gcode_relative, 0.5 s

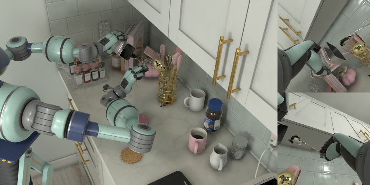R 516 -439 339, 83 -56 4, -18 -20 96, 0, tips 15 40 124, 24 51 126, 6 53 126, -10 44 55. L 629 -267 359, 73 -12 -67, -58 39 -71, 68, tips 15 -8 124, 21 -91 125, 3 -91 125, -13 -91 121. Camera -690 -847 1197, 74 27 -61, 34 -94 0

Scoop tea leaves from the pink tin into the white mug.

T1 G91 G1 X1.0 Y-39.9 Z-8.0 A0.7 B-0.7 C-3.9 S0.0
T1 M100 (index) 0.5 0.5 0.9
T1 M100 (middle) -0.1 -0.3 -1.1
T2 G91 G1 X0.0 Y0.0 Z0.0 A0.0 B0.0 C0.0 S53.0
